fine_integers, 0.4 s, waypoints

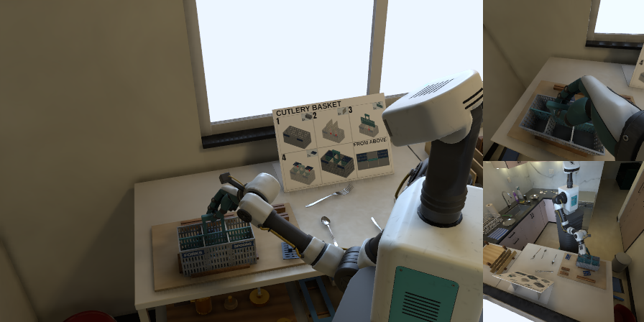R 600 -245 183, 50 38 -78, 59 -81 -1, 8, tips 16 32 125, 27 54 125, 9 55 125, -10 43 56, -22 42 51. Base. Camera -45 681 1129, 42 -72 -56, -89 -46 -7
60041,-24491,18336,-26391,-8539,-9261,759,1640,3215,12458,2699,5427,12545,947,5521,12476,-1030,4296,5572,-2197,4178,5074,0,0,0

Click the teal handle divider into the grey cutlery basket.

59948,-24451,16834,-26410,-8649,-9182,0,1910,6865,10735,1925,3598,11644,471,3916,11597,-1052,4325,5560,-2156,4177,5065,-15,-49,9
